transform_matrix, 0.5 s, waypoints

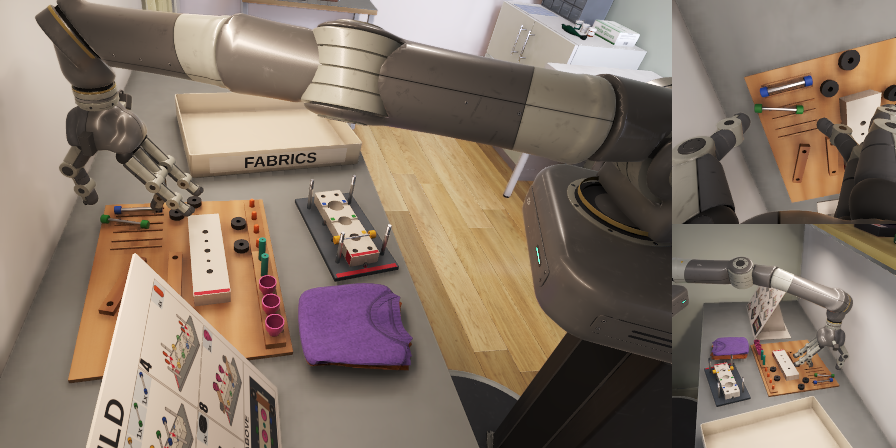R 815 10 74, -5 -1 -100, -98 -19 5, 92, tips 0 -59 176, 30 120 161, 0 57 178, -30 121 160. Camera 367 574 588, 10 -77 -62, -96 -23 14
matrix: 0.187 -0.981 -0.053 0.815 -0.982 -0.187 -0.012 0.010 0.001 0.055 -0.999 0.074; gripper: 0.092; thumb: 0.000 -0.059 0.176; index: 0.030 0.120 0.161; middle: 0.000 0.057 0.178; ring: -0.030 0.121 0.160

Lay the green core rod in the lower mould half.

matrix: 0.189 -0.981 -0.041 0.819 -0.982 -0.189 -0.006 0.010 -0.002 0.042 -0.999 0.061; gripper: 0.093; index: 0.030 0.122 0.159; ring: -0.030 0.126 0.156
